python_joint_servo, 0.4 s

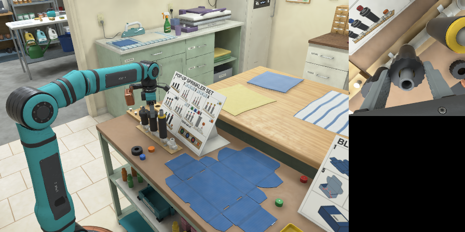R joints 6 -1 101 0 80 -134, 647 -62 138, 0 0 -100, -79 -61 0, 52. Base. Camera -327 -784 793, 74 45 -49, 50 -87 -4
arm.servo_j([0.106, -0.012, 1.758, 0.002, 1.389, -2.332])
arm.gripper.move(0.052)
base.move(0.000, 0.000, 0.000)

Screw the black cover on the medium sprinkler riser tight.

arm.servo_j([0.106, -0.012, 1.758, -0.001, 1.389, -1.751])
arm.gripper.move(0.040)
